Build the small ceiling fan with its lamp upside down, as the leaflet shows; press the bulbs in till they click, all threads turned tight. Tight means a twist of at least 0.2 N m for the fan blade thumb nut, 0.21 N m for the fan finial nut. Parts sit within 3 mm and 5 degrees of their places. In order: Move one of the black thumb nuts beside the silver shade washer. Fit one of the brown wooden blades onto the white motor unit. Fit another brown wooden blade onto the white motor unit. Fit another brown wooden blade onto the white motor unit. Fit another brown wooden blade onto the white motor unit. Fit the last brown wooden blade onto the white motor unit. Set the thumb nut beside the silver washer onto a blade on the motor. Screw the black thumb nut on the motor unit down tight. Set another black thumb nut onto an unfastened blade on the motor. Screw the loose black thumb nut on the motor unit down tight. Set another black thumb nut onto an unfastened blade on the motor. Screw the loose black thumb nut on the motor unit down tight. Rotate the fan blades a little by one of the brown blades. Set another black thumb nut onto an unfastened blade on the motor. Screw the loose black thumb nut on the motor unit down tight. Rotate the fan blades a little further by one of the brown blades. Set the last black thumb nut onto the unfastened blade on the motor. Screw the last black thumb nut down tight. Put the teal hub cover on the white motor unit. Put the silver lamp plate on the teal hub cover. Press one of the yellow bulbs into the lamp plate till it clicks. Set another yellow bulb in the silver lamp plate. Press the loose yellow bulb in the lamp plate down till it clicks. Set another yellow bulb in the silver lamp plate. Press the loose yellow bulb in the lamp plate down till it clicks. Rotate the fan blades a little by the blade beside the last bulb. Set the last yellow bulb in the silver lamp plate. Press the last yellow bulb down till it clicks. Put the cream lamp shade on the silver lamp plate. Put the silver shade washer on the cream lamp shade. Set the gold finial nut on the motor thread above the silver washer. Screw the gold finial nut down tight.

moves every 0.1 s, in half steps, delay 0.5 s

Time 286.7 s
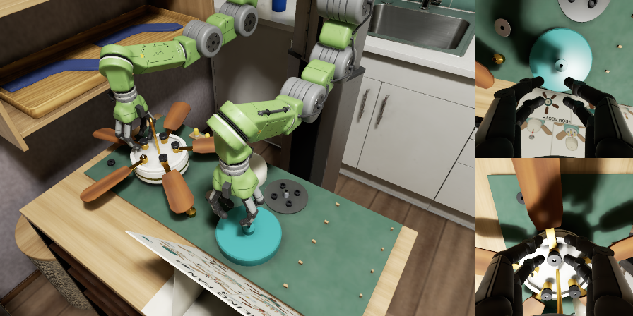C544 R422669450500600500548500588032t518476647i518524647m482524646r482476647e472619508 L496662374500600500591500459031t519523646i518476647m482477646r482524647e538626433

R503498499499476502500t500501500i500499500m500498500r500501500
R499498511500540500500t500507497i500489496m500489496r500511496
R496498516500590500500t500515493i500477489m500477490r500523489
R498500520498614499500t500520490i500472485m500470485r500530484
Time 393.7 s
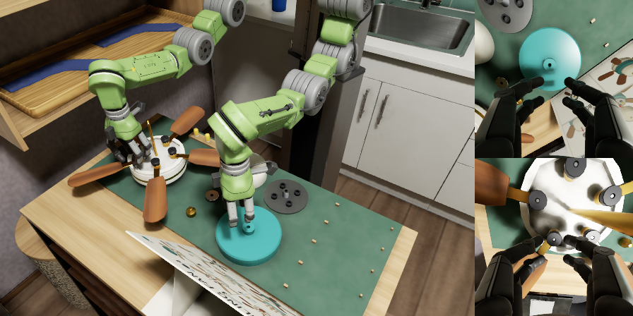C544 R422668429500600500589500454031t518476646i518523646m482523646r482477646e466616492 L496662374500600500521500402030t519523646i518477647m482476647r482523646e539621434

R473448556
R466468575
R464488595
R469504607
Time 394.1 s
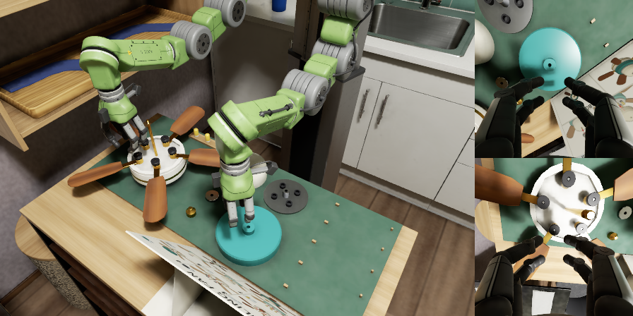C544 R422652429500600500589500454031t518476646i518523646m482523646r482477646e465610490 L496662374500600500521500402030t519523646i518477647m482476647r482523646e539621434

R488520610
R506530610
R529540602
R547548591
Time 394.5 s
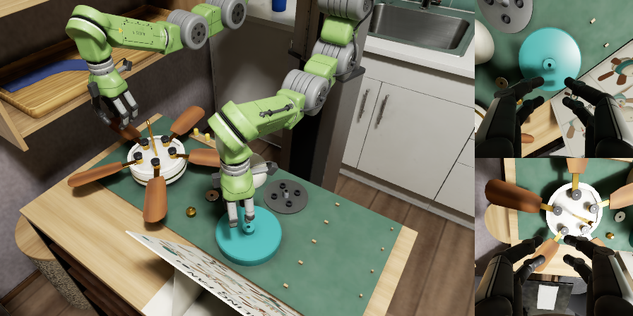C544 R416641439500600500589500454031t518476646i518523646m482523646r482477646e462605496 L496662374500600500521500402030t519523646i518477647m482476647r482523646e539621434

R563554580
R572556571
R573552558
R566546545
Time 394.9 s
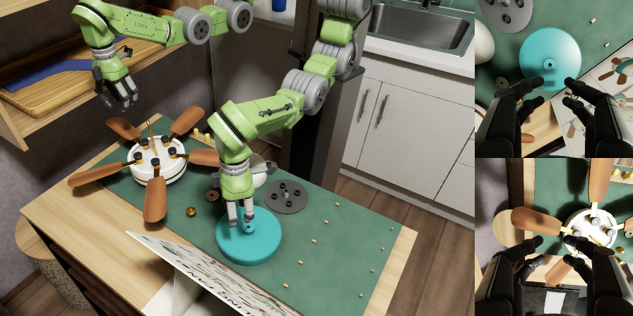C544 R413644462500600499589500454031t518476646i518523646m482523646r482477646e466610511 L496662374500600500521500402030t519523646i518477647m482476647r482523646e539621434

R549534531
R533522519
R517512510
hold
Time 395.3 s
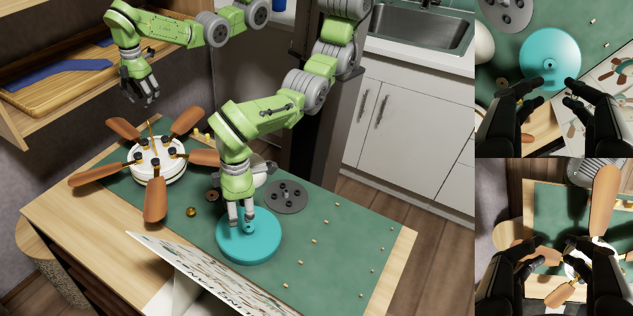C544 R423653477500600499589500454031t518476646i518523646m482523646r482477646e480620527 L496662374500600500521500402030t519523646i518477647m482476647r482523646e539621434

hold
hold
hold
hold
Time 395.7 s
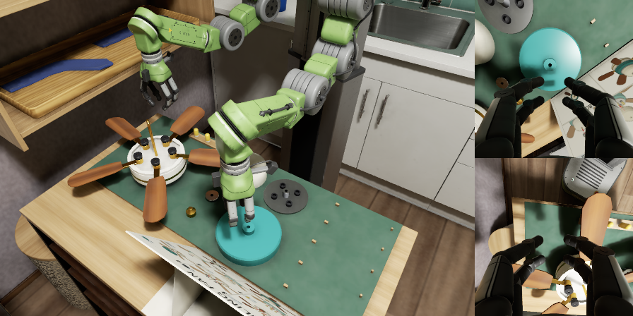C544 R436661486500600500589500454031t518476646i518523646m482523646r482477646e489627534 L496662374500600500521500402030t519523646i518477647m482476647r482523646e539621434

hold
R502500501
hold
R502500501
hold
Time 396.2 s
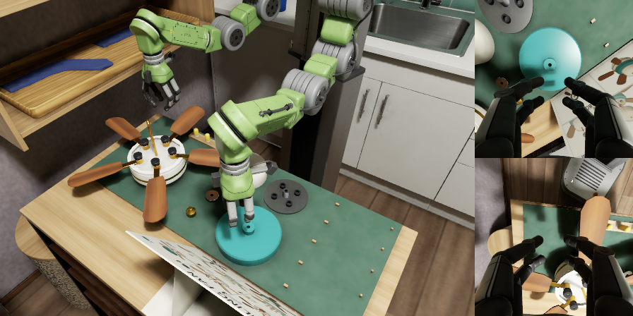C544 R436662486500600500589500454031t518476646i518523646m482523646r482477646e490627535 L496662374500600500521500402030t519523646i518477647m482476647r482523646e539621434

hold
B498497500
B492487500
B483474500
B476462500
B471455500
B470453500
B473458500
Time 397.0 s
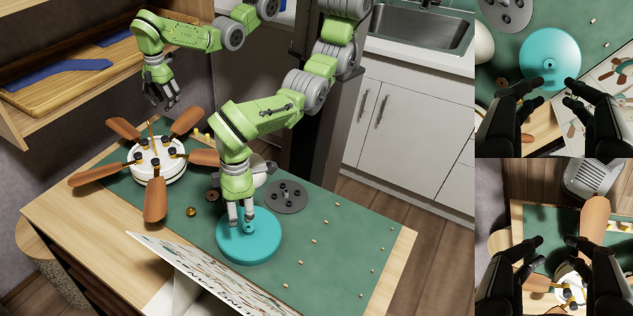C544 R437662486500600500589500454031t518476646i518523646m482523646r482477646e490627535 L496662374500600500521500402030t519523646i518477647m482476647r482523646e539621434

B479467500
B487480500
hold
hold
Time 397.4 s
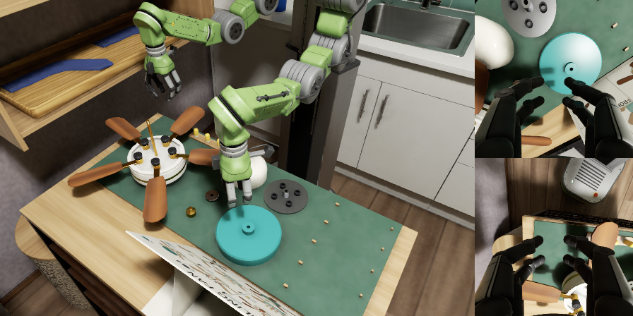C544 R436662503500600500589500454031t518476646i518523646m482523646r482477646e489627553 L495662391500600500521500402030t519523646i518477647m482476647r482523646e538621452

hold
hold
hold
hold
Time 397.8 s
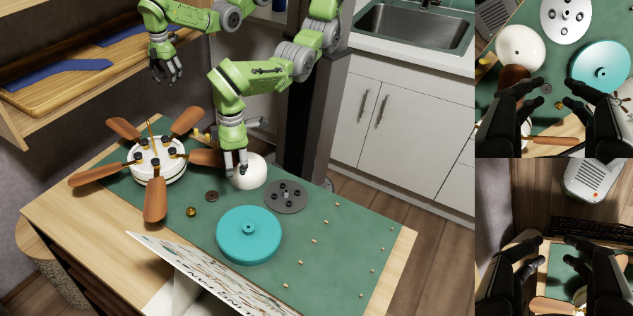C544 R434662523501600499589499454031t518476646i518523646m482523646r482477646e487627570 L494661411501600499521499402030t519523646i518477647m482476647r482523646e537621469

hold
hold
hold
hold
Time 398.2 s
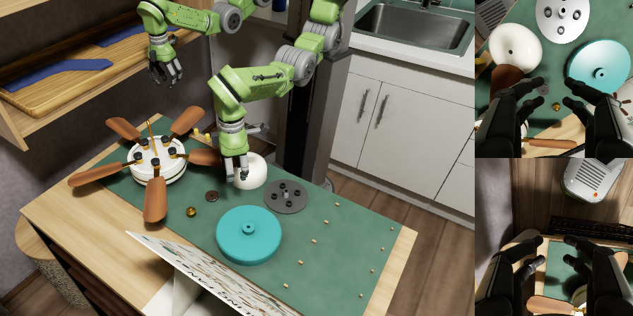C544 R435663520500600501589500454031t518476646i518523646m482523646r482477646e488627569 L494663407500600501522501402030t519523646i518477647m482476647r482523646e537621469

L506504490500510500500m500501500
L508508477500522500500
L512518459500540500500
L519526439499556502500
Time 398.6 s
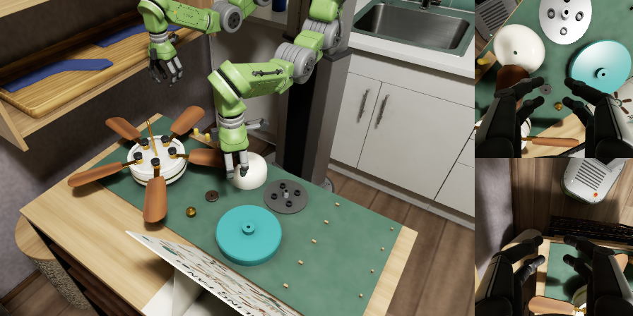C544 R435662522500600500589500454031t518476646i518523646m482523646r482477646e488627570 L494662410500600500521500402030t519523646i518477647m482476647r482523646e537621469

L522534421499572502500
L527538409499580502500
L526536414497576501500
L523530428497566501500
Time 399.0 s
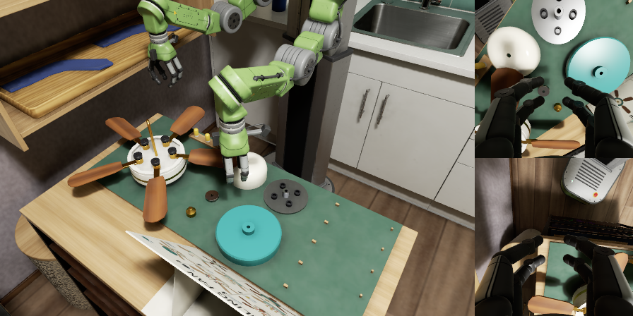C544 R435662521500600500589500454031t518476646i518523646m482523646r482477646e488627570 L495663406501600501514501401030t519523646i518477647m482477647r482523646e537621467

L515520449497548501500
L511512469496530502500
L505504487496516502500
hold
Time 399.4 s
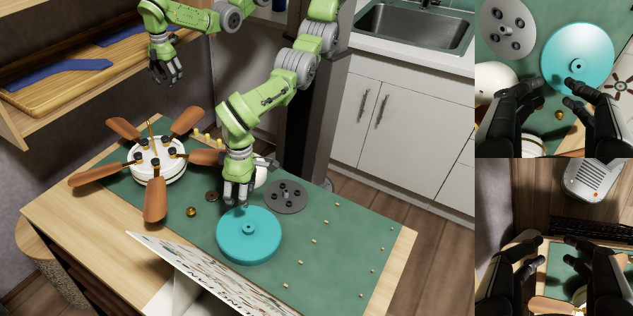C544 R435662521500600500589500454031t518476646i518523646m482523646r482477646e488627570 L499671390500600501465501407031t519523646i518477647m482477647r482523646e536618456

hold
hold
hold
hold
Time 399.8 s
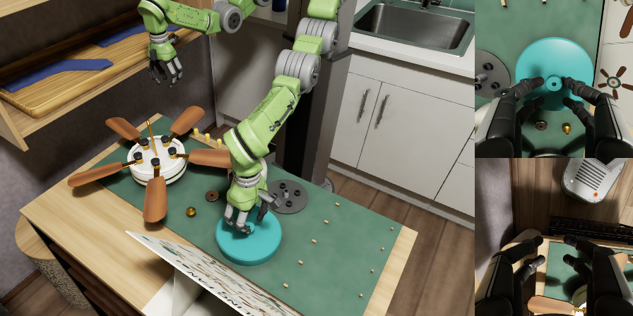C544 R435662521500600500589500454031t518476646i518523646m482523646r482477646e488627570 L503676378500600501433501426031t519523646i518477647m482477647r482523646e536614447

L501504503
L501510505
L500520507501498498500
L500528507
L500526504
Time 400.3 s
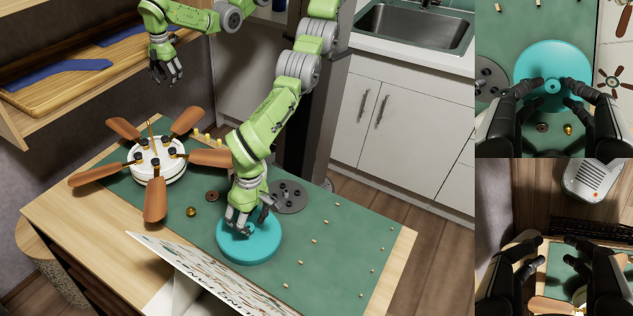C544 R435662521500600500589500454031t518476646i518523646m482523646r482477646e488627570 L503676377500600500431500427031t519523646i518477647m482477647r482523646e536614447

L501518503
L501508503
hold
hold
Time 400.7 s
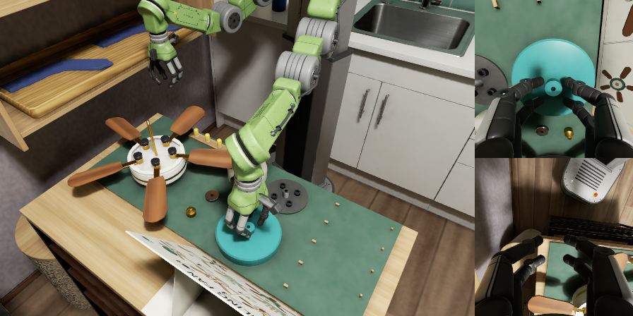C544 R435662521500600500589500454031t518476646i518523646m482523646r482477646e488627570 L503680378500600501432501427031t519523646i518477647m482477647r482523646e536615447

Lt500498500i500503500m500503500r500498500
Lt500495500i500505500m500505500r500495500
Li500505500m500505500
Lt500495500i500505500m500505500r500495500
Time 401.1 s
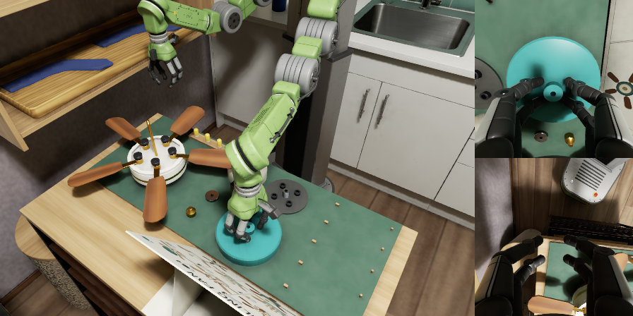C544 R435662521500600500589500454031t518476646i518523646m482523646r482477646e488627570 L503684378500600501432501427030t519523646i518477647m482477647r482523646e536617447

Lt500496500i500505500m500505500r500495500
Lt500496500i500505500m500505500r500495500
Lt500496500i500505500m500505500r500495500
Lt500496500i500505500m500502500r500498500
Lt500495500i500505500m500499500r500501500
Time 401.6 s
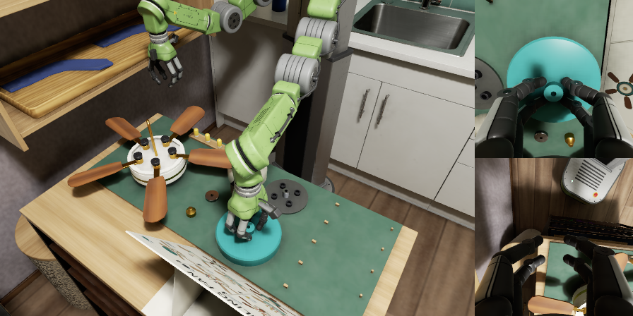C544 R435662521500600500589500454031t518476646i518523646m482523646r482477646e488627570 L503684378500600500432501427023t519519646i518480647m482481647r482519646e536617447

Lt500495500i500505500
Lt500495500i500506500
Lt500495500i500501500
Lt500494500
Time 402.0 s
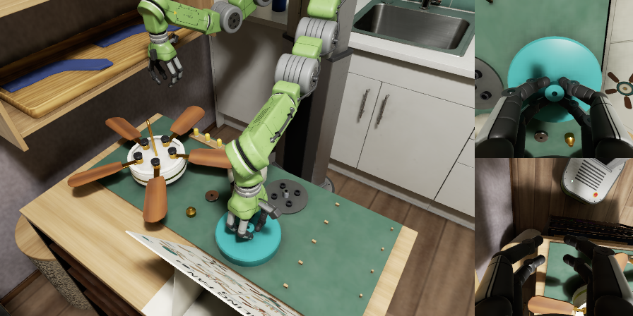C544 R435662521500600500589500454031t518476646i518523646m482523646r482477646e488627570 L503684378500600501432501427011t519514646i518487647m482486647r482514647e536617447

Lt499496498i500507497m500507498r500493498
Lt499493495i500515493m500514494r500486494
Lt500490493i500520490m500520491r500481492
Lt500493496i500512494m500512495r500488495
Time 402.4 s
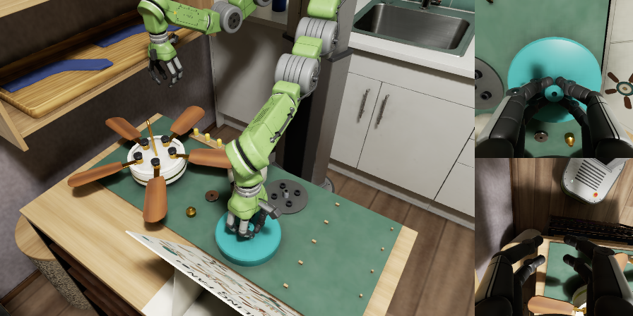C544 R435662521500600500589500454031t518476646i518523646m482523646r482477646e488627570 L503683378500600500432501427001t519509647i518492647m482485647r482515647e536617447

L501496503t500494497
hold
hold
hold
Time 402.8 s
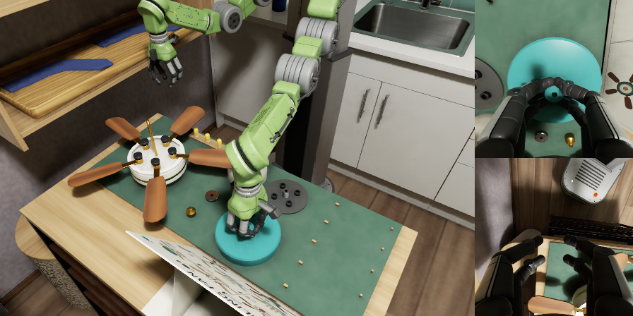C544 R435662521500600500589500454031t518476646i518523646m482523646r482477646e488627570 L503684378501600501432501427000t519506646i518494646m482487646r482513646e536617447

hold
L500496504
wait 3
L501488503
L500480504
L493470508500494500500
L485460514500486500500
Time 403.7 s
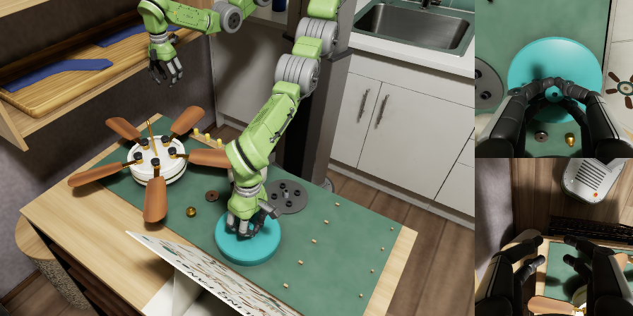C544 R435662521500600500589500454031t518476646i518523646m482523646r482477646e488627570 L503684378500600501432501427000t519506645i518494646m482488646r482513646e536617448

L474446525500476500500t499492497i500513494m500513495r500487495
L461440535500466500500t499491496i500515493m500514494r500485494
L449436545500454500500t499490495i500516492m500516493r500484493
L442436552500446500500
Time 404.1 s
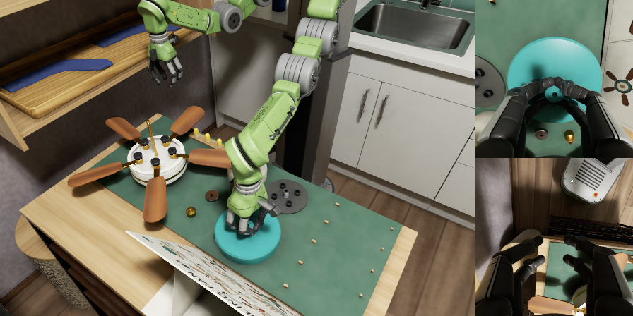C544 R435662521500600500589500454031t518476646i518523646m482523646r482477646e488627570 L503682378500600500432501427000t519506645i518494646m482488646r482513646e536616448

L439436555500444500500
L437436554501442498500
L438436552503442499500
L440436553502444501500
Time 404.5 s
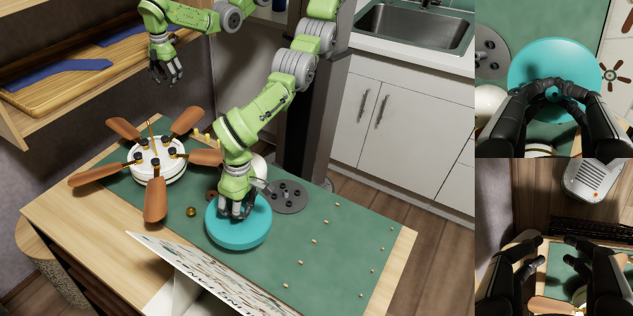C544 R435662521500600500589500454031t518476646i518523646m482523646r482477646e488627570 L496670383500600500449500414000t519506646i518494646m482488646r482512646e534614450

L440436553500444500500
Re498502499 L440436553500442500500e463458516
L440436553502442501500
L440436553502444501500
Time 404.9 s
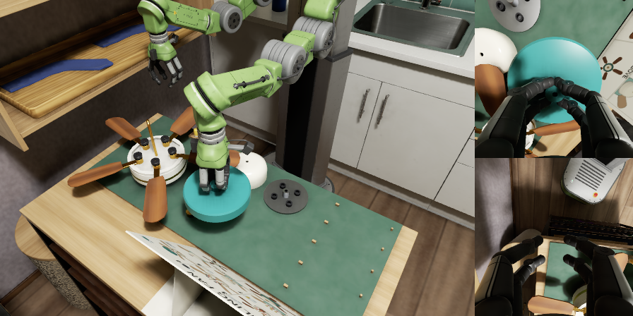C544 R435662521500600500589500454031t518476646i518523646m482523646r482477646e488627570 L482657394501600500489500401000t519506645i518494646m482489645r482512646e528611455

L447444548500450500500
L457452540500458500500
L470464529502470501500
L480476519502482501500
